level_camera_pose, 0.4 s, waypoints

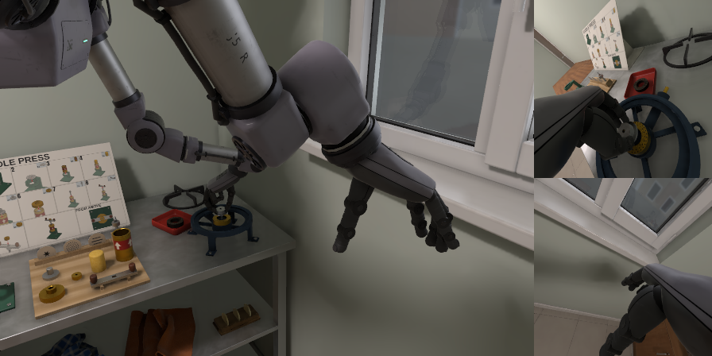R 146 262 446, 0 100 0, 98 0 21, 96, tips 15 -12 123, 26 105 124, 5 106 125, -16 106 122, -40 102 103. L -155 568 1169, 0 100 0, 100 0 1, 23, tips 15 -29 124, 22 -66 125, 5 -67 125, -12 -43 55, -28 -40 51. Base. Camera 674, 0 37 93, 100 1 0
R536566362500600500598500521096t500500500i500500500m500500500r500500500l500500500 L461642542500600500600500501023t500500500i500500500m500500500r500500500l500500500 B500500500

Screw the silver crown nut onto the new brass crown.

R536566361 L461643543500600500600500501008t501488497i499506498m500506498l500501500
